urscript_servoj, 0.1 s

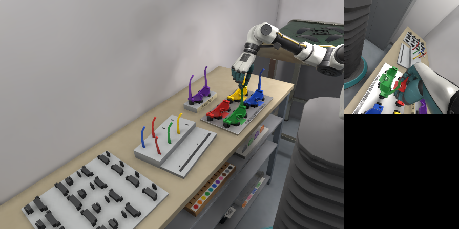R joints 13 48 112 85 -93 -48, 404 -306 163, 0 1 -100, 26 97 1, 14, tips 15 27 124, 15 67 126, 6 44 74, -10 41 66, -21 39 59. Torso joints 433. Base. Camera 154 675 697, 45 -69 -56, -86 -50 -9
servoj([0.2239, 0.8373, 1.9584, 1.4798, -1.6316, -0.8404])
rq_move(218)
set_thumb([0.015, 0.027, 0.124])
set_index([0.015, 0.067, 0.126])
set_middle([0.006, 0.044, 0.074])
set_ring([-0.010, 0.041, 0.066])
set_little([-0.021, 0.039, 0.059])
set_torso([0.433])
set_base([0.000, 0.000, 0.0000])

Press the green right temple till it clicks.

rq_move(219)
set_thumb([0.015, 0.026, 0.124])
set_index([0.015, 0.068, 0.125])
set_middle([0.006, 0.044, 0.073])
set_base([0.000, 0.000, -0.0003])
